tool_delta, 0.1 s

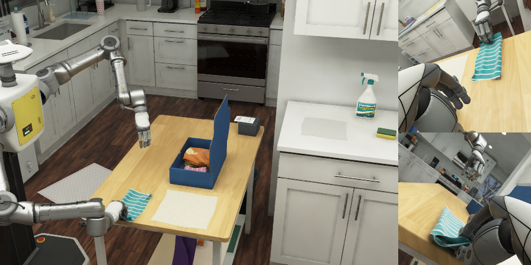R -347 1224 1616, 17 83 53, 26 -56 79, 0, tips 18 46 133, 25 60 135, 6 62 134, -11 58 131. L -287 1073 2019, 0 100 0, -31 0 95, 44, tips 14 -21 134, 25 -81 135, 7 -81 135, -11 -81 131. Base. Camera 1245, 0 45 89, 100 0 0

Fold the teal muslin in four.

R500501500500500500500t500505498i499495498m500500500r500501500 L500500500500500500501t500500500m500500500r500500500 B500500500
